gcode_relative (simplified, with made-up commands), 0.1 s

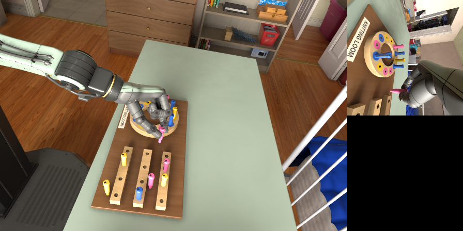R 546 -30 90, 60 -37 -71, 58 81 7, 0, tips 19 42 149, 22 68 150, 8 54 76, -14 51 67. Camera 573 -467 582, 0 71 -70, 98 13 13

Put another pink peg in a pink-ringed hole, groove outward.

G91 G1 X-0.3 Y2.7 Z0.3 A0.1 B-0.2 C-2.7 S0.0
